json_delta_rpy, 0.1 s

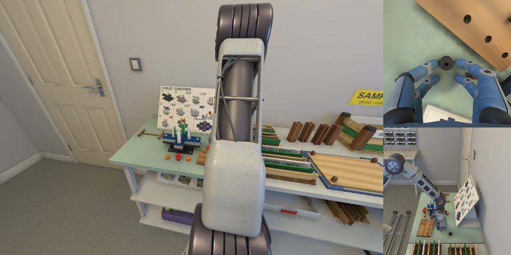R 559 -475 15, 0 1 -100, 50 86 1, 33, tips 18 -24 147, 18 24 146, -18 24 147, -18 -24 147. Base. Head -52 31. Camera 295 119 511, 52 -68 -51, -79 -61 0

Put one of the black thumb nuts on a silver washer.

{"arm": {"grip": 0.23, "thumb": {"thumb_x": 0.0, "thumb_y": 2.5, "thumb_z": 0.0}, "index": {"index_x": 0.0, "index_y": -2.9, "index_z": 0.2}, "middle": {"middle_x": 0.0, "middle_y": -3.1, "middle_z": 0.1}, "ring": {"ring_x": 0.0, "ring_y": 2.6, "ring_z": 0.0}}}
